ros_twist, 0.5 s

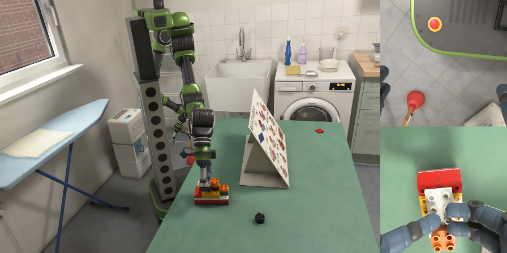R -85 -910 967, 0 0 -100, 45 89 0, 6, tips 0 -12 130, 12 11 130, -12 11 130. L 103 219 522, 4 0 -100, -100 0 -4, 126, tips 0 75 145, 12 -74 147, -12 -74 147. Base. Camera -343 -1733 1627, 23 86 -44, 94 -31 -11

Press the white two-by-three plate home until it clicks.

right_twist: {linear: {x: 0.001, y: 0.002, z: -0.028}, angular: {x: 0.00, y: 0.00, z: 0.00}}
right_gripper: {position: 0.006}
right_thumb: {thumb_x: 0.000, thumb_y: 0.000, thumb_z: 0.000}
right_index: {index_x: 0.000, index_y: 0.000, index_z: 0.000}
right_middle: {middle_x: 0.000, middle_y: 0.000, middle_z: 0.000}
left_twist: {linear: {x: 0.000, y: 0.001, z: 0.000}, angular: {x: 0.00, y: 0.00, z: 0.00}}
left_gripper: {position: 0.126}
left_thumb: {thumb_x: 0.000, thumb_y: 0.000, thumb_z: 0.000}
left_index: {index_x: 0.000, index_y: 0.000, index_z: 0.000}
left_middle: {middle_x: 0.000, middle_y: 0.000, middle_z: 0.000}
cmd_vel: {linear: {x: 0.000, y: 0.000}, angular: {z: 0.000}}
